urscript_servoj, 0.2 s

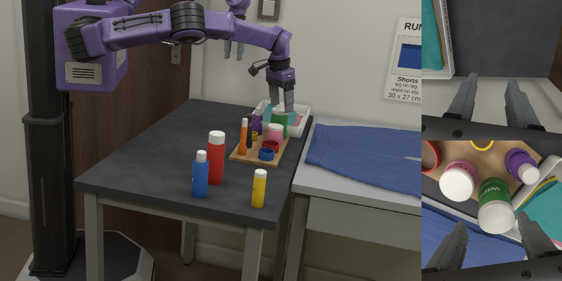R joints 108 17 61 63 -45 -78 38, 657 -95 125, 19 9 -98, -41 91 0, 69. L joints 154 17 13 97 -3 -73 99, 517 245 212, 0 0 -100, -88 47 0, 40. Torso joints 697. Base. Camera 367 -1539 517, 5 94 -34, 100 -2 7
servoj([1.8802, 0.2894, 1.0717, 1.1039, -0.7869, -1.3655, 0.6679]) # right
rq_move(67) # right
servoj([2.6925, 0.2894, 0.2344, 1.6903, -0.0503, -1.2792, 1.7301]) # left
rq_move(146) # left
set_torso([0.697])
set_base([0.000, 0.000, 0.0000])

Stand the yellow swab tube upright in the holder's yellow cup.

servoj([1.9372, 0.4270, 1.0600, 1.2287, -0.7896, -1.3971, 0.7149]) # right
rq_move(71) # right
servoj([2.6930, 0.2882, 0.2349, 1.6898, -0.0498, -1.2800, 1.7312]) # left
set_base([0.000, 0.000, -0.0003])
